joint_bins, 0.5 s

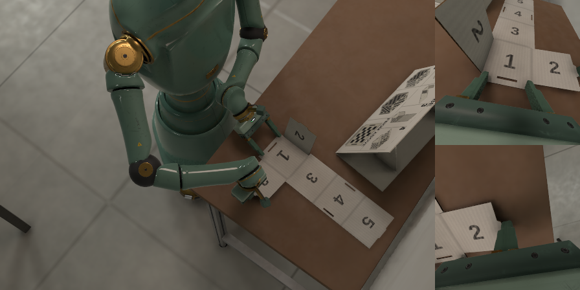R joints 71 39 -83 89 99 -97 80, 501 -222 20, 1 -1 -100, -1 -100 1, 0. L joints 20 -1 -63 100 -2 -100 92, 432 -44 18, 78 0 -63, 0 -100 0, 76. Torso joints 351. Base. Camera 883 -630 1759, -30 25 -92, 74 67 -6

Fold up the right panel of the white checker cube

163 113 124 143 167 94 171 0 128 128 128 128 128 128 128 176 128 128 128 128
